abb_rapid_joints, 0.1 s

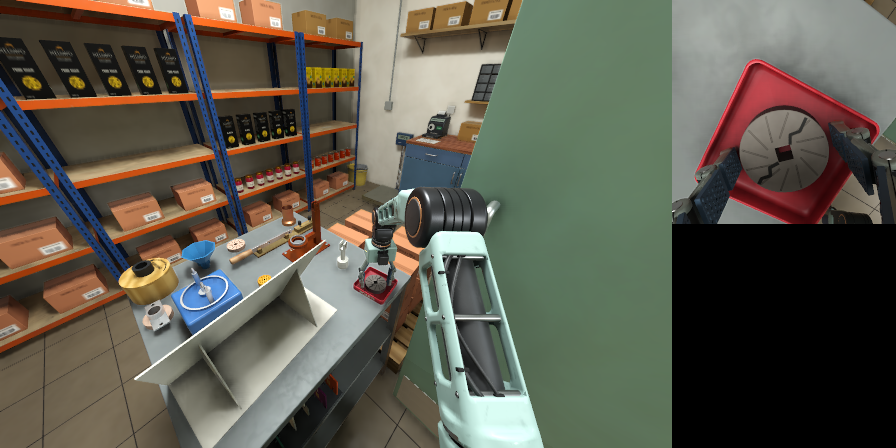R joints -11 50 3 77 -3 53 -3, 611 134 826, -1 0 -100, 31 -95 0, 89. Torso joints 310. Base. Head 12 33. Camera 7 154 1467, 82 18 -55, 22 -98 0
MoveAbsJ [-11.5,50.2,2.6,76.8,-2.6,53.5,-3.0], vmax, fine, tool0;
g_MoveTo 89.3;
Set_torso [310.5];
Set_base [0.0,0.0,0.0];
Set_head [12.4,33.2];

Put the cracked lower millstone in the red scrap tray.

MoveAbsJ [-11.6,50.2,2.6,76.9,-2.7,53.5,-2.9], vmax, fine, tool0;
g_MoveTo 89.0;
Set_base [0.0,0.1,0.0];
